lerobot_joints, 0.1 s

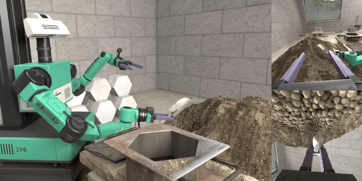R joints 43 12 -71 71 -41 -35 100, 645 69 250, 93 32 -17, -30 94 13, 17. L joints -17 51 57 124 112 -66 152, 454 340 473, 77 -61 -17, -62 -79 0, 80. Torso joints 55. Camera 580 -1072 633, -9 97 -21, 100 9 -3
{"right_j1.pos": 43.0, "right_j2.pos": 12.3, "right_j3.pos": -71.1, "right_j4.pos": 71.2, "right_j5.pos": -41.4, "right_j6.pos": -35.3, "right_j7.pos": 100.0, "right_grip.pos": 21, "left_j1.pos": -16.6, "left_j2.pos": 51.3, "left_j3.pos": 57.0, "left_j4.pos": 123.6, "left_j5.pos": 112.0, "left_j6.pos": -66.0, "left_j7.pos": 152.0, "left_grip.pos": 100, "t1.pos": 55.2}

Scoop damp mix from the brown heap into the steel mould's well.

{"right_j1.pos": 42.9, "right_j2.pos": 14.1, "right_j3.pos": -71.8, "right_j4.pos": 76.7, "right_j5.pos": -34.0, "right_j6.pos": -38.0, "right_j7.pos": 94.1, "right_grip.pos": 0, "left_j1.pos": -16.6, "left_j2.pos": 51.3, "left_j3.pos": 57.0, "left_j4.pos": 123.6, "left_j5.pos": 112.0, "left_j6.pos": -66.0, "left_j7.pos": 152.0, "left_grip.pos": 100, "t1.pos": 55.2}
